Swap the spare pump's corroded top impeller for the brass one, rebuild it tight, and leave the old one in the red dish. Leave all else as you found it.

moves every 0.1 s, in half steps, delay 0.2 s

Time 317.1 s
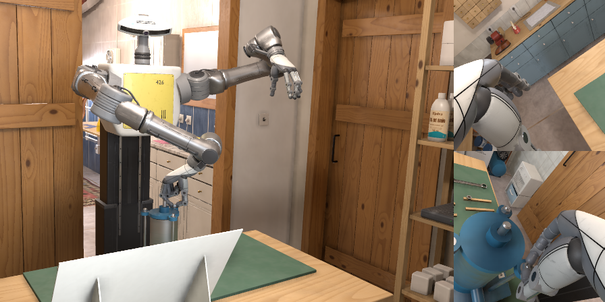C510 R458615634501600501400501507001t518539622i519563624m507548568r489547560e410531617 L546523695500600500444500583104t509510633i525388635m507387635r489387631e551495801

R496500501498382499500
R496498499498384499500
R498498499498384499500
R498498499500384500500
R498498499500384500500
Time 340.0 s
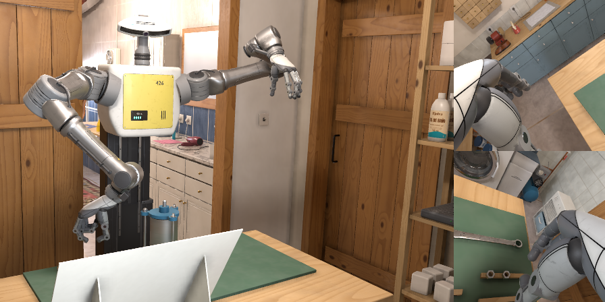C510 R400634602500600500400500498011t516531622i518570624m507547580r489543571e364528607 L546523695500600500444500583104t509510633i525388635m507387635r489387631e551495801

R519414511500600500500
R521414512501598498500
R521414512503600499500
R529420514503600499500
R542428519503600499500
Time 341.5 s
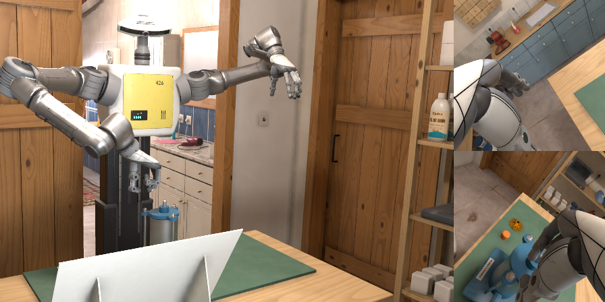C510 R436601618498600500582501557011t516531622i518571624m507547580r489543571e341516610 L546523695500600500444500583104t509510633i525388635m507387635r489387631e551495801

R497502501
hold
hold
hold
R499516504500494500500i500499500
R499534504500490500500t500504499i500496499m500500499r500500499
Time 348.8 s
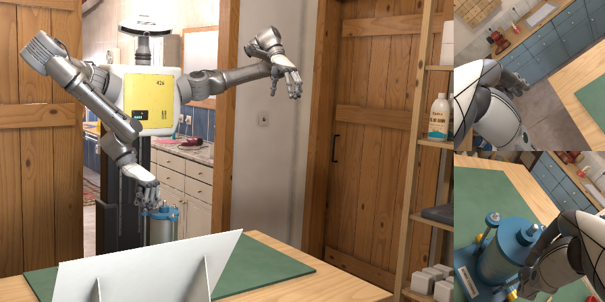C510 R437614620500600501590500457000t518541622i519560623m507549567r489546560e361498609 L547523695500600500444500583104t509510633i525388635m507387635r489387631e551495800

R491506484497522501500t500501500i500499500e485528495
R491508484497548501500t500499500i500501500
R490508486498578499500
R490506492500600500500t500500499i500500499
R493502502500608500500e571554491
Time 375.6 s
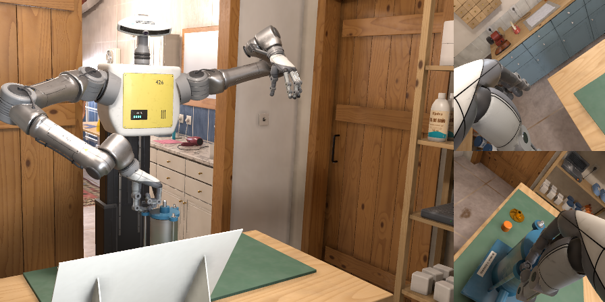C510 R437615618500600500583500556002t517537623i519564624m507547580r489543571e339535612 L546523695500600500444500583104t509510633i525388635m507387635r489387631e551495801

R499498502500496500500t500508498i501493497r500500497
R499496502500476500500t500508497m500500497r500500497
R499496502500452500500t500508497m500500497r500500497
R499498502500422500500t500507498m500500497r500500497
R501498503500398500500t500507498m500500497r500501497
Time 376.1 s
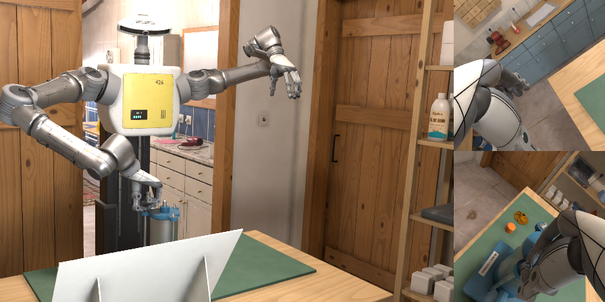C510 R437615618500600500576500565000t518539622i519563624m507547575r489543566e340536611 L546523695500600500444500583104t509510633i525388635m507387635r489387631e551495801

R501498504499386502500
R501498504497384501500t500506498m500500497r500501497
R499498504497384501500
R497498503497384503500t500506498i502492496m500500497r500501498
R496498501497384503500
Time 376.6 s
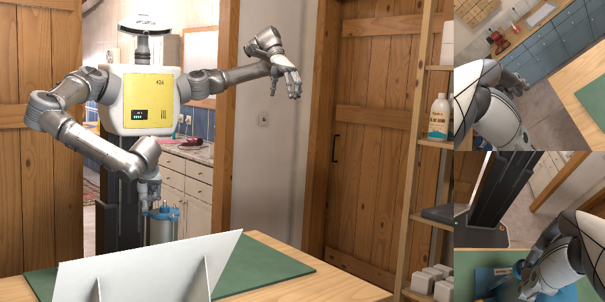C510 R438615618502600500492500600000t518539622i519564624m507547571r489545562e361539608 L547523694500600500444500583104t509510633i525388635m507387635r489387631e551495801

R496498501499382504500t500506497m500501498r500502499
R496498501499382504500t500506498
R496498499497384501500
R496498499497384501500t500506498m500501500e549456505
R494496498497384501500t500505498
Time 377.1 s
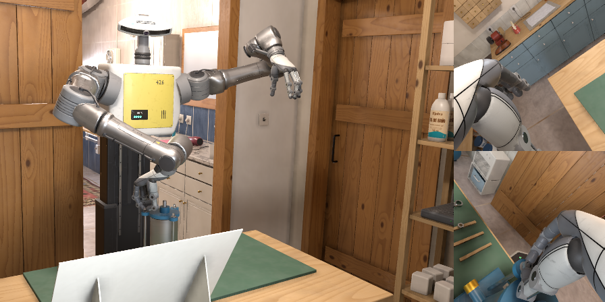C510 R437615619501600501415500552000t518540622i519564624m507548568r489546560e383534609 L547523695500600500444500583104t509510633i525388635m507387635r489387631e551495801

R497496497497382501500
R497498497497382501500t500505498i501491496
R497498497498384499500t500506498
R497498497498384499500t500506498
R497498497498384499500t500506498
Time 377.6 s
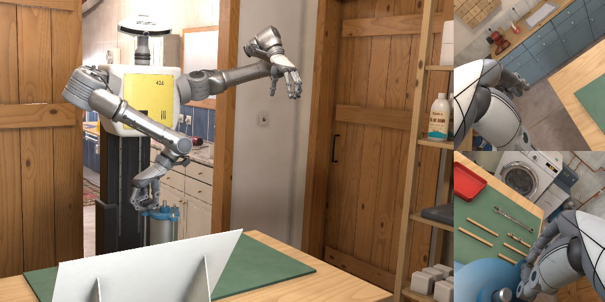C510 R436615619500600501418500443001t518539622i519564624m507549568r489547560e390523609 L546523695500600500444500583104t509510633i525388635m507387635r489387631e551495801

R497496497498384499500t500506498e460442494
R497498497500384500500t500507498
R497498497500384500500t500508497i501494497
R499498497501386498500t500508497e424448499
R499496497501386498500t500509497
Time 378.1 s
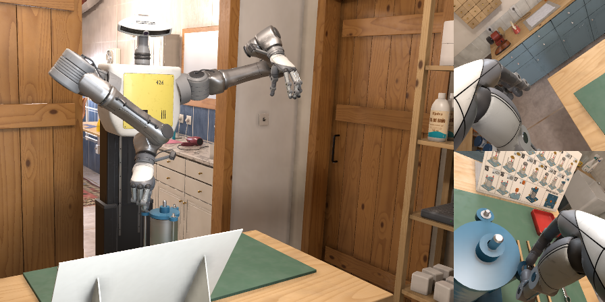C510 R436615618499600500509500400002t517537622i519562623m507549568r489547560e382509608 L546523695500600500444500583104t509510633i525388635m507387635r489387631e551495801

R497498497503386499500t500509497i501495498e413464505
R497496497503392499500t500509497e413482505
R497492497501432496500t500509497e435496504
R499488497501474496500t500508498e465500503
R499486497t500509497e480500502
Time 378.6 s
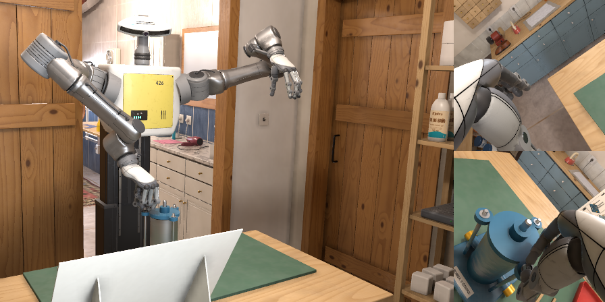C510 R436615618499600499588501453002t518537622i519562623m507549568r489547560e362499609 L546523695500600500444500583104t509510633i525388635m507387635r489387631e551495801

R500482500t500508497i501494497e487496502
R500476500t500509497e484492503
R499470502t501508497i501495498
R497478501t500504499
Rt499497502i499503503m500498512r500497511
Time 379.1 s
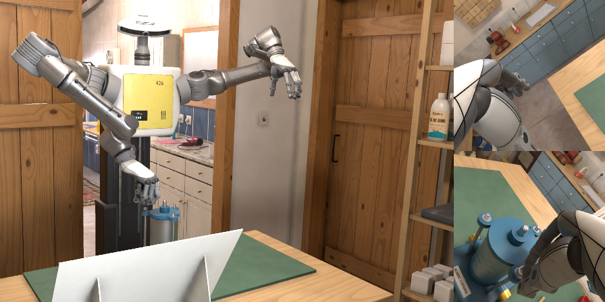C510 R436611618500600499590500457000t519544620i520558621m507549568r489547560e355498610 L546523695500600500444500583104t509510633i525388635m507387635r489387631e551495801

Rt500500502i500500503
Rt500501502i500498502
Rt500498501i500501501
R497498501500528500500t499494500i499506500
R499496504500566500500t498490499i498510499
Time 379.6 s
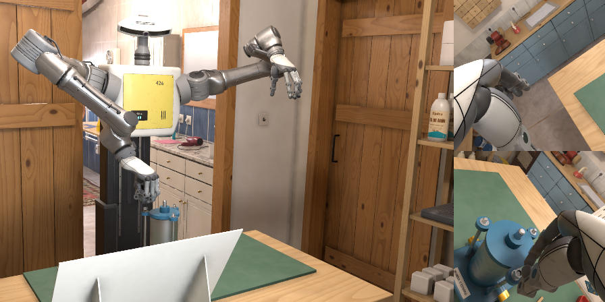C510 R436608618500600500590500457000t519544622i520558624m507547579r489544571e355496610 L546523695500600500444500583104t509510633i525388635m507387635r489387631e551495801

R499496504500590500500t499492500e537548486
R499496504500596500500
R501496504497598501500
R501496504497598501500
R501496504497598501500e588538497
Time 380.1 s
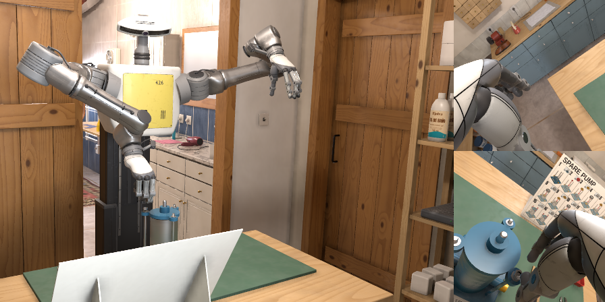C510 R436608618501600501546501411007t517534622i518568623m507547580r489544571e360505608 L546523695500600500444500583104t509510633i525388635m507387635r489387631e551495801

R498498506499598502500
R499496504499596502500
R499496504499596502500
R497496503499598502500e555534507
R497498503499596502500e555500511
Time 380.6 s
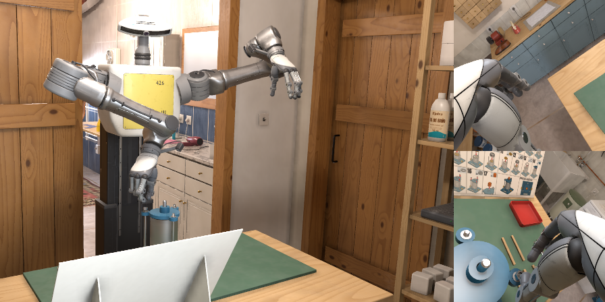C510 R437607618501600500462501408007t517534622i518568623m507547580r489544571e378515607 L547523695500600500444500583104t509510633i525388635m507387635r489387631e551495801

R499498504499570502500e543486509
R499496502499532502500 Le503502492
hold
hold
hold
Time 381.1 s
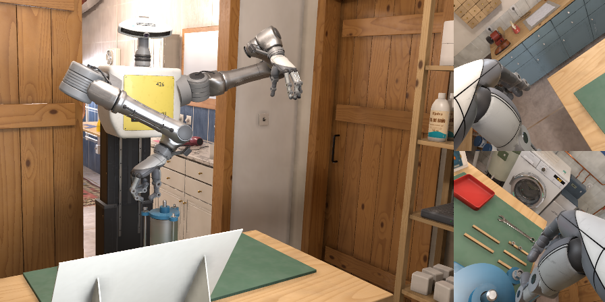C510 R437607619500600500418500443007t517534622i518568623m507547580r489544571e388517609 L547523695500600500444500583104t509510633i525388635m507387635r489387631e551496801

hold
hold
R498498499
R498498499
hold
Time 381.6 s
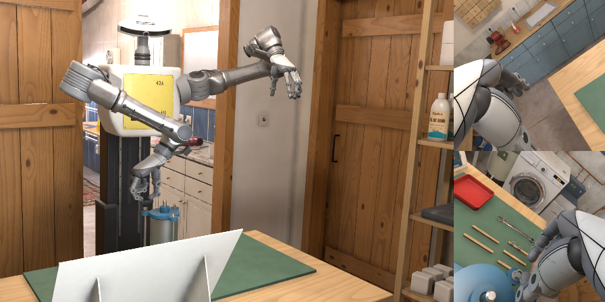C510 R437607619500600500418500443007t517534622i518568623m507547580r489544571e389516609 L547523695500600500444500583104t509510633i525388635m507387635r489387631e551495801

hold
hold
R495518502501526498500
R494534504501548498500
R495536502500542500500
R496526501500524500500
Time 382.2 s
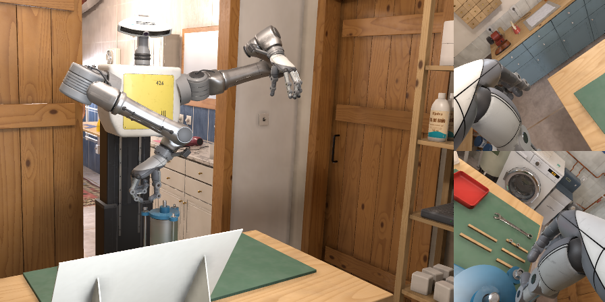C510 R436609619500600500411500454007t517534622i518568623m507547580r489544571e389518609 L546523695500600500444500583104t509510633i525388635m507387635r489387631e551495801

R496518501500510500500
R496512501
hold
R497502501
R497500501
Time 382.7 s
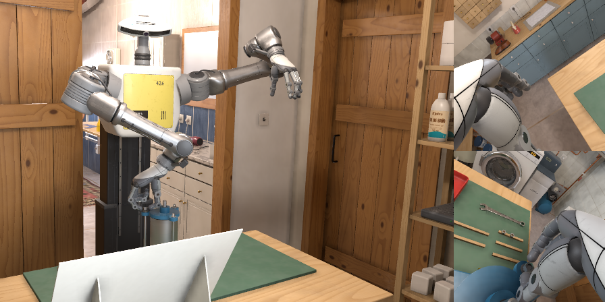C510 R436615619500600500405500468007t517534622i518568623m507547580r489544571e390525609 L546523695500600500444500583104t509510633i525388635m507387635r489387631e550495801

hold
hold
hold
Rt500504500i500497500
Rt501505500i501495500
Rt501505500
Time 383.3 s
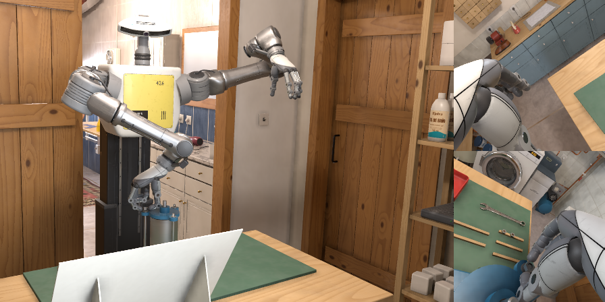C510 R436615619500600500405500468007t517534622i518568623m507547580r489544571e390525609 L547523695500600500444500583104t509510633i525388635m507387635r489387631e551495801

Rt501505500i501495500
Rt500502499i500498499
Rt500505498i500496498m500500498r500500498
R496498501t501508497i501493496m500500496r500500497
Rt501508497r500500497
R496498499500488500500t501509497i501493497m500500497r500500497
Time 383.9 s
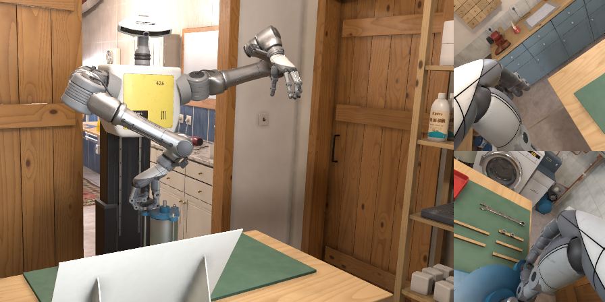C510 R436615619500600500405500468001t518538623i519564624m507547579r489544571e390525609 L547523695500600500444500583104t509510633i525388635m507387635r489387631e551495801

R498498499500466500500t501509497m500500497r500500497
R496496501501438498500t501508497m500500497r500500497
R494496500501416498500t500508497m500500497r500500497
R494498500498402499500t500508497m500500497r500501497
R494496498498396499500
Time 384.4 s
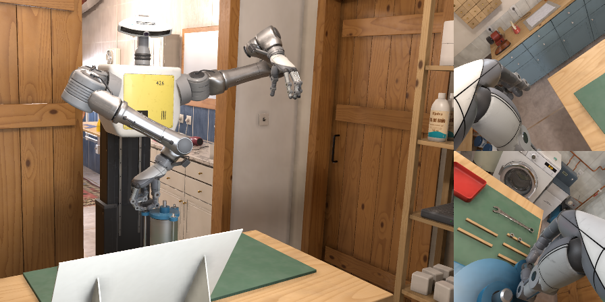C510 R436615619500600500415500447000t518539622i519563623m507547574r489544566e390522609 L547523695500600500444500583104t509510633i525388635m507387635r489387631e551495801

R494498498500396500500t500508497m500500497r500501497
R494498498500396500500
R497498497501396498500e444450497
R497498497501396498500t500508497m500501498r500501499
R497496497501396498500
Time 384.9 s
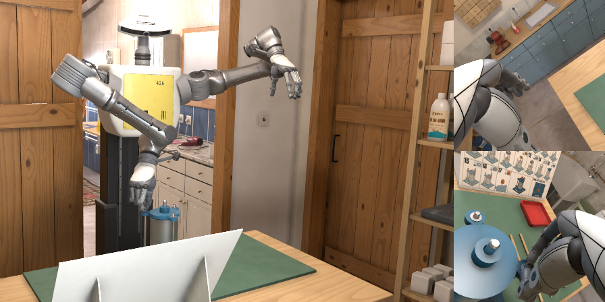C510 R436615619499600500491500400000t518539622i519563623m507547570r489545561e382511608 L547523695500600500444500583104t509510633i525388635m507387635r489387631e551495801

R497496497501396498500e432452506
R496494499501418498500
R496490499501458498500
R496488499
R498486499
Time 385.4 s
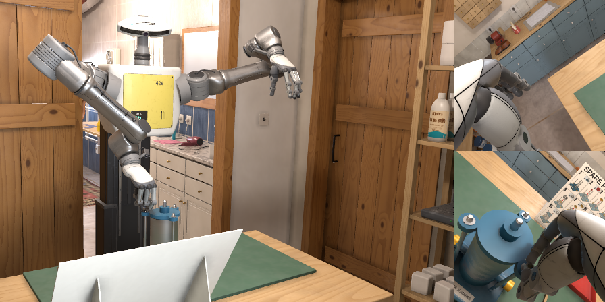C510 R436615618499600500572500430000t518539622i519563623m507548568r489546561e367499609 L546523695500600500444500583104t509510633i525388635m507387635r489387631e551495801

R499480502
R497472501
R497474501
R497484501
hold
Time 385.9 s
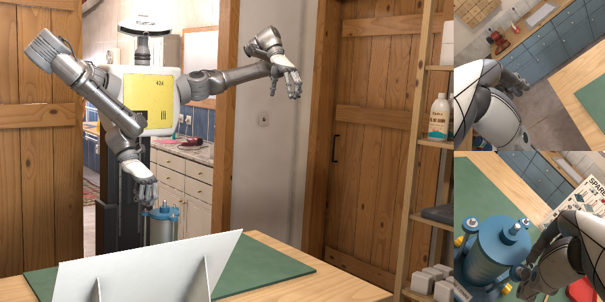C510 R436610618500600500575500434000t518539622i519563623m507548568r489546561e364495610 L546523695500600500444500583104t509510633i525388635m507387635r489387631e551495801

Rt500507498i501493497m500501500r499501500
hold
R496490501500504500500
R491470501500512500500
R474458495500526500500e484472509
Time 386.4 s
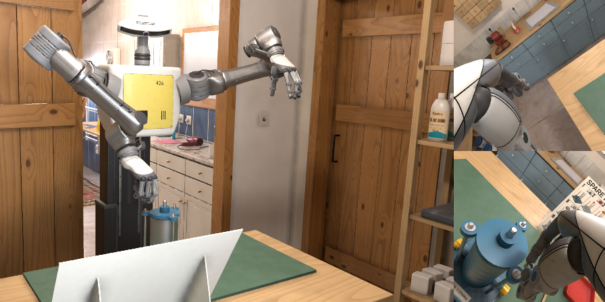C510 R436609618500600500575500434001t518539622i519563623m507549568r489547560e364493610 L546523695500600500444500583104t509510633i525388635m507387635r489387631e551495801

R446462490500544500500e467480510
R419478482500560500500e456498506
R402496476500568500500e450512504
R401516474500570500500e460526499
R407540476499570502500t500508498e482542491
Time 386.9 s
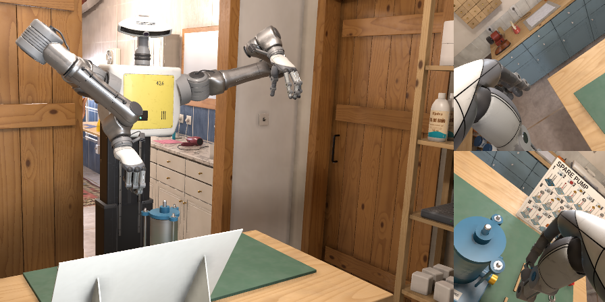C510 R426601616500600500552500414001t518539622i519563623m507549568r488547560e356489612 L547523695500600500444500583104t509510633i525388635m507387635r489387631e551495801

R422562481499572502500e509558482
R441582488499572502500t500508498
R455594490499570502500t500507498
R462600493499570502500t500507497
R464600494499570502500t500507497
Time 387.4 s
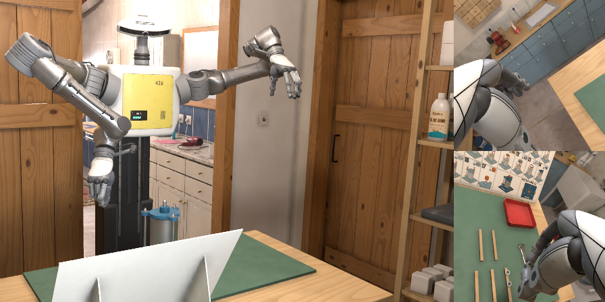C510 R405613610501600501491501400001t518539622i519563623m507549568r488547560e352501610 L546523695500600500444500583104t509510633i525388635m507387635r489387631e551495801

R464598494499570502500t500508497
R466590494499566502500t500507498
R472578494500556500500t500507498e518570502
R478560496500542500500t500507498
R484540498500530500500t500507498
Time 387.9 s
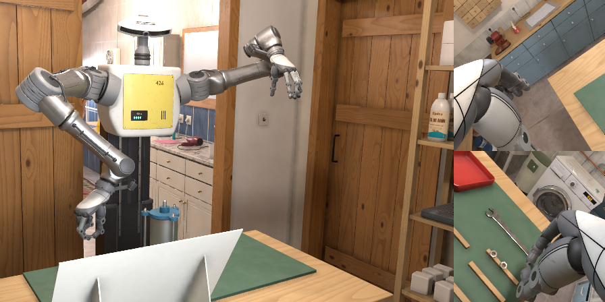C510 R396638608500600500434500425001t518539622i519563623m507549568r488547560e359526607 L546523695500600500444500583104t509510633i525388635m507387635r489387631e551495801

R489524500500518500500t500507498
Rt500507497
Rt500508497
Rt500508497
Rt500507498
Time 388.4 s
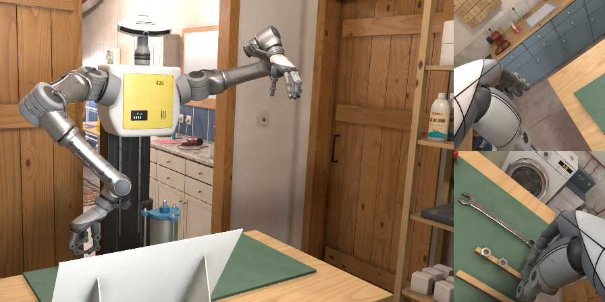C510 R392649607500600500418500443001t518539622i519563623m507549568r488547560e361534607 L546523695500600500444500583104t509510633i525388635m507387635r489387631e551495801

R499508502t500507498
R498526499t500507498
R497536501t500507498
R497530501498500499500t500507498
R497522501t500507497
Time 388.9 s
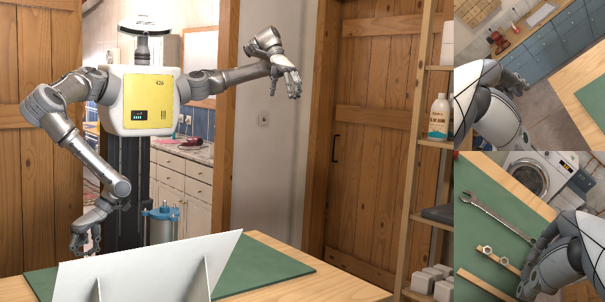C510 R393651607500600501418500443001t518539622i519563623m507549568r488547560e361536608 L546523695500600500444500583104t509510633i525388635m507387635r489387631e551495801

R498516499t500508497
R499510502t500508497
Rt500507498
R497500501t500507498
Rt500507498
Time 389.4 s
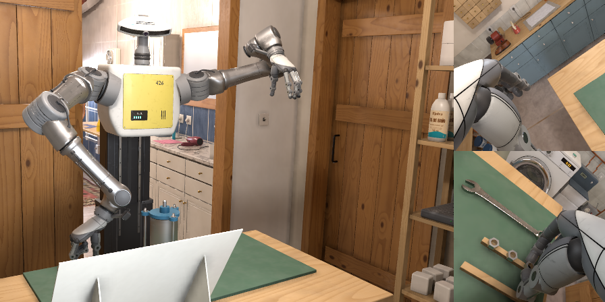C510 R393657607500600500418500443001t518539622i519563623m507549568r488547560e363541608 L546523695500600500444500583104t509510633i525388635m507387635r489387631e551495801

Rt500507498
Rt500504499i501496499
Rt500500499i500499500
Rt500499500i500501500
hold
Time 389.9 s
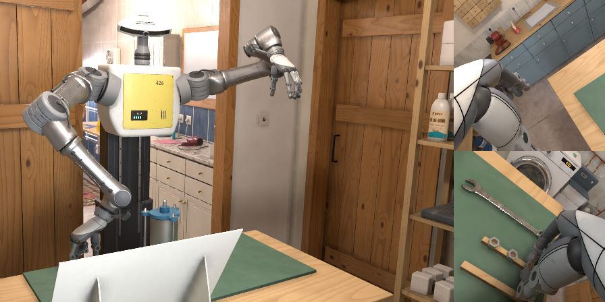C510 R392657607500600500418500443001t518539622i519564623m507549568r488547560e363541608 L546523695500600500444500583104t509510633i525388635m507387635r489387631e551495801

Rt500499500i500501499
Rt500499500i500501500
Rt499495500i499505500m500500501
Rt499494500i499506500m500499505r500498505
Ri499504500m500499506r500499505
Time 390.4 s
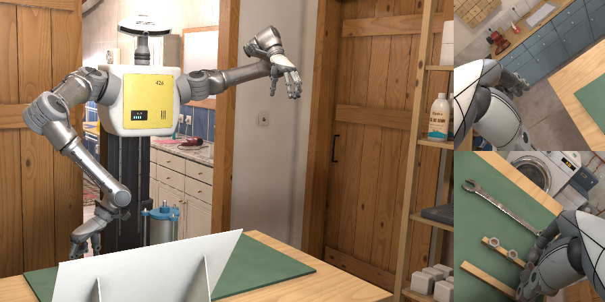C510 R392657607500600500418500443004t517537622i519565623m507549568r488547560e363541608 L546523695500600500444500583104t509510633i525388635m507387635r489387631e551495801

Ri500501500m499500506r501499506
R499490502m499500506r501499505
R499476502m500499506r501499505
R497460501m500500502r500498504
R497450501m500500502
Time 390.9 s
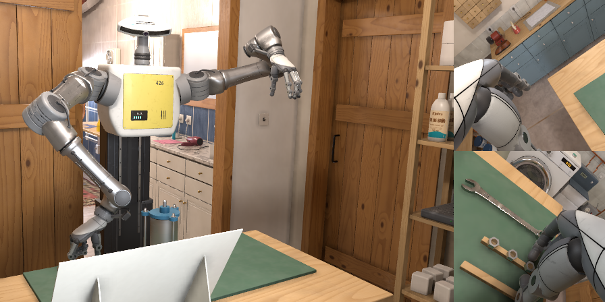C510 R392657607500600500418500443012t516531622i518570624m507548575r489545567e363540608 L546523695500600500444500583104t509510633i525388635m507387635r489387631e551495801

R497452501m500500502
R499462502m500500502
R498476499m500500501
hold
hold
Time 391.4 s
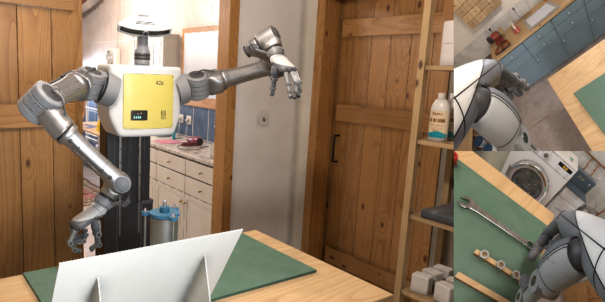C510 R392646607500600500418500443012t516531622i518570624m507547580r489543571e359532607 L546523695500600500444500583104t509510633i525388635m507387635r489387631e551495801

R499498502
hold
Rt500500501i500501502m500500501
Rt498493506i499511508m499501511
Rt495479512i501524512m498514536
Rt493466510i505532510m499544551
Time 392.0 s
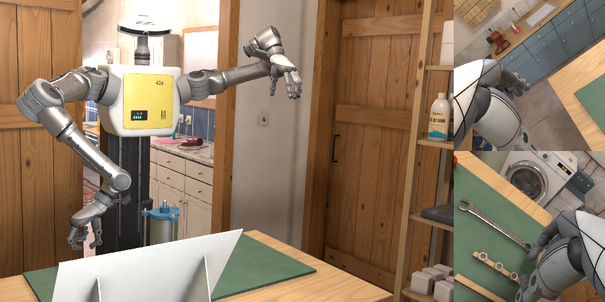C510 R392645607500600500418500443012t516531623i518571624m507547580r489543571e359532607 L546523695500600500444500583104t509510633i525388635m507387635r489387631e551495801

Rt494468504i504528503m499559542
Ri506514500m502546519
Rt499491498i504508498m502526503
Rt499496499m501512500
hold
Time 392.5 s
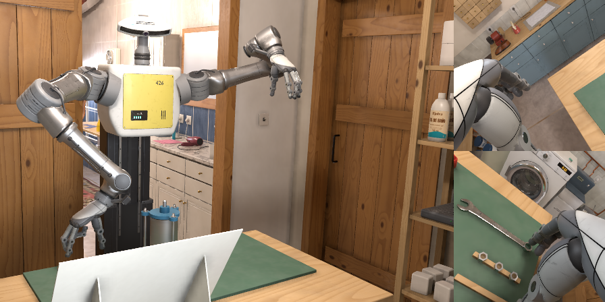C510 R392645607500600500418500443094t509494634i522609636m505601635r489543571e359532607 L546523695500600500444500583104t509510633i525388635m507387635r489387631e551495801

Rm500503500
R501486503500498500500t501506501i500495501m500494500
R506464502500492500500t502510501i500491501m500490500
R514438503500484500500t502512501i500489501m500488500
R525416509500474500500t502511500i501489500m500489500
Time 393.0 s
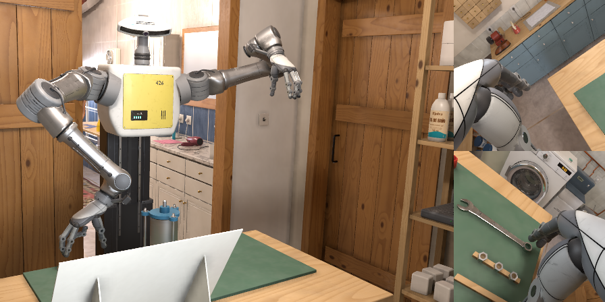C510 R392644607500600500418500443104t509490633i525612635m507613635r489543571e359531607 L546523695500600500444500583104t509510633i525388635m507387635r489387631e551495801

R532402511500466500500t502510500i501490500m500489500
R536394511500462500500t502510500i500490500m500489500
R539394510500460500500t502511500i500491500m500489500e498418506
R541396510502460501500t502510500i500490500m500489500e503416510
R553404512502460501500t500503500i500491500m500495500e511428510
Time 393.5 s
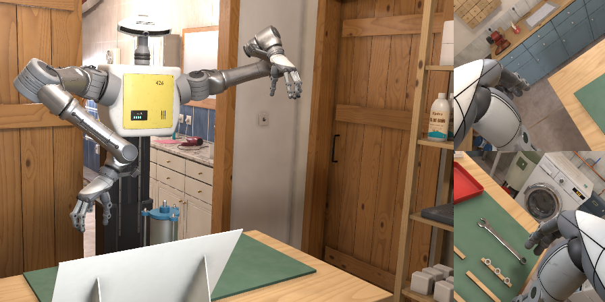C510 R400622608500600500435500424068t512509634i526594636m506593635r489543571e357515607 L546523695500600500444500583104t509510633i525388635m507387635r489387631e551495801

R571418516500462500500t500502500i500496500m500496500
R586442522500462500500t500502500i500497500
R599464525500462500500t500503499i500498499m500497499
R608484525500460500500t500501500i500499500m500499500
R610496526500460500500i500499500
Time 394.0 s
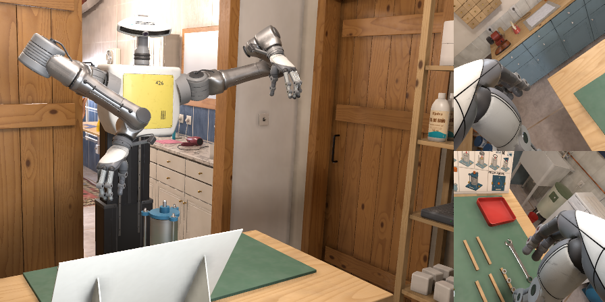C510 R416600612500600500465500406050t513517634i526583636m506583635r489543571e362498609 L546523695500600500444500583104t509510633i525388635m507387635r489387631e551495801

R601500525501464498500t500501500
R590502521501468498500
R571500516501474498500
R548500513499480497500
R527500507499488497500i500501500e520498503
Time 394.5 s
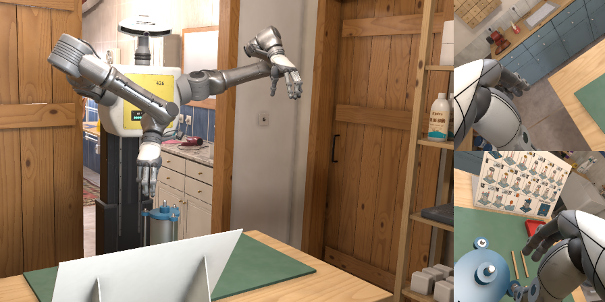C510 R443598618499600500498500400046t513519634i526581636m506582635r489543571e382498610 L547523695500600500444500583104t509510633i525388635m507387635r489387631e551495801

Re508498501
hold
hold
hold
hold
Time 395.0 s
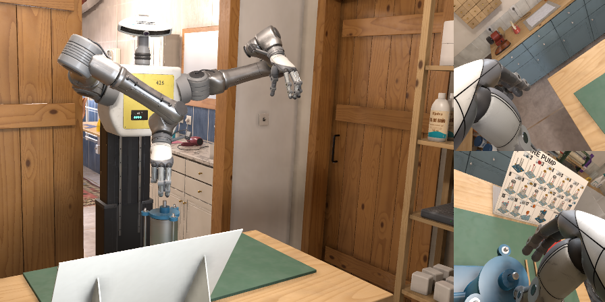C510 R451598620500600500508500400046t514520634i526582636m506582635r489543571e387498611 L546523695500600500444500583104t509510633i525388635m507387635r489387631e551495801

R498518499
R498538499
R496550501
R496548501
R497538501
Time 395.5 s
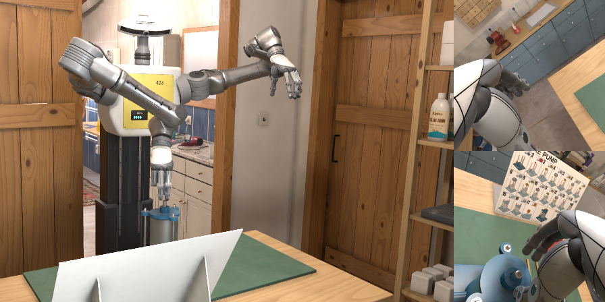C510 R451602619500600500508500400046t514520634i526582636m506582635r489543571e388501610 L546523695500600500444500583104t509510633i525388635m507387635r489387631e551495801

R497524501
R497516501
R496512501
R496506501
hold
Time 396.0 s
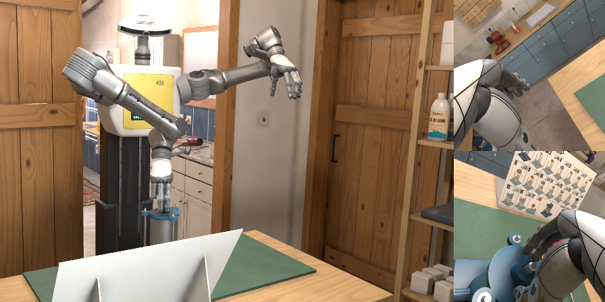C510 R451611619500600500508500400046t514520634i526582636m506582635r489543571e391508610 L546523695500600500444500583104t509510633i525388635m507387635r489387631e550495801

hold
Rt500503501i500496500m500496500
Rt501504501i500494500m500495500
Rt501504500i500494500m500495500
Rt501505500i500494500m500495500
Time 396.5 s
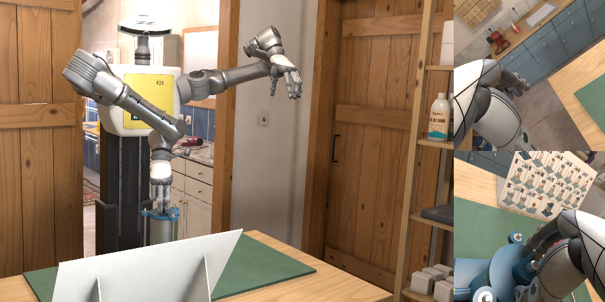C510 R451612619500600500508500400045t514520634i526582636m506581635r489543571e391508610 L547523695500600500444500583104t509510633i525388635m507387635r489387631e551495801

Rt501505500i500494500m500495500
Ri500494500m500495500
Rt501504500i500494500m500495500
Rt501505500i500494500m500495500
Rt500502500i500499500m500495500
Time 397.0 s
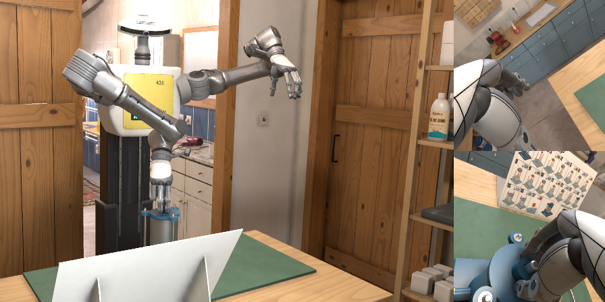C510 R451612619500600500508500400029t515527634i526572636m506573635r489543571e391508610 L547523695500600500444500583104t509510633i525388635m507387635r489387631e551495801

Rt500500499m501495500
Rt500503500i499495499m500499500
Rt501514496i499489497m500495497r500500499
Rt502523494i498486496m499491496r500500497
Rt502524493i498486496m500490496
Rt502524492i497485495m500490496r500500497
Rt503526492i497484495r500500497
